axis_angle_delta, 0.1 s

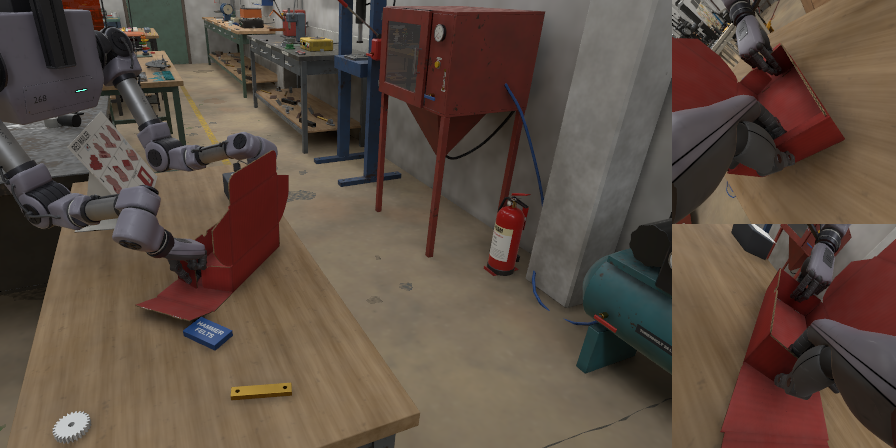R 533 -117 809, 4 9 -100, 22 97 9, 0, tips 14 39 123, 21 51 126, 5 51 125, -12 43 56, -28 40 50. L 547 139 825, 5 4 -100, -17 99 3, 4, tips 13 -35 125, 21 -53 124, 5 -55 123, -12 -43 54, -28 -40 51. Base. Camera 1231 -862 1447, -35 82 -45, 92 39 1

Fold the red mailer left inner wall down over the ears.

right position: -0.2 0.0 -0.2; gripper: 0.0; thumb: 0.3 2.4 -1.0; index: -0.2 -1.9 -0.9; middle: 0.0 -0.9 -0.5; ring: 0.0 0.0 0.0; little: 0.0 -0.1 0.1
left position: -0.1 -0.2 -0.2; rotation: -0.67 0.74 0.07 1.5; gripper: 0.0; thumb: 0.4 -2.5 -1.0; index: -0.1 0.8 -0.4; middle: 0.0 0.5 -0.3; ring: 0.0 0.0 0.2; little: 0.0 0.0 0.0
base: 0.0 0.0 0.0
